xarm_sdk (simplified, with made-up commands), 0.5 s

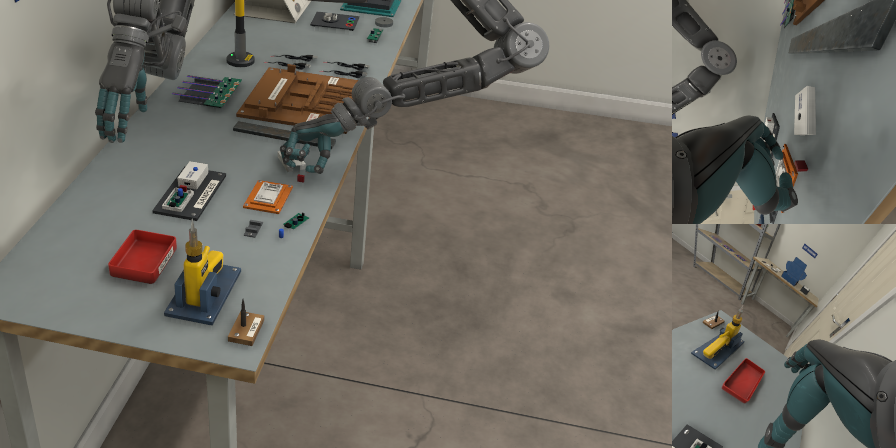R 608 -184 1038, 0 0 -100, 100 0 0, 96, tips 15 -12 123, 21 106 124, 4 106 125, -13 107 122. L 369 79 830, 66 -14 -74, 13 99 -7, 12, tips 17 -28 106, 17 -66 108, 7 -43 74, -10 -40 66. Base. Camera 1992 475 1869, -80 -15 -57, -22 98 4
right.set_servo_cartesian([608.5, -183.7, 1038.0, -180.0, 0.0, 90.0])
right.set_gripper_position(850)
right.move_thumb(14.9, -12.0, 123.1)
right.move_index(21.1, 105.7, 124.2)
right.move_middle(3.9, 106.3, 125.3)
right.move_ring(-12.6, 106.7, 121.6)
left.set_servo_cartesian([368.8, 78.9, 830.5, -174.4, 42.3, 176.2])
left.set_gripper_position(105)
left.move_thumb(17.2, -27.8, 106.5)
left.move_index(17.3, -65.9, 107.9)
left.move_middle(6.7, -43.4, 73.8)
left.move_ring(-10.0, -40.1, 66.1)
base.move(0.0, 0.0, 0.0)

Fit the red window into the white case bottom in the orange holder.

right.set_servo_cartesian([609.1, -183.6, 1038.3, -180.0, 0.0, 90.0])
left.set_servo_cartesian([381.1, 79.0, 844.7, -179.5, 5.7, 174.3])
left.set_gripper_position(103)
left.move_thumb(17.2, -28.0, 106.5)
left.move_index(17.3, -65.6, 107.7)
left.move_middle(6.6, -43.5, 74.0)
left.move_ring(-10.0, -40.1, 66.2)
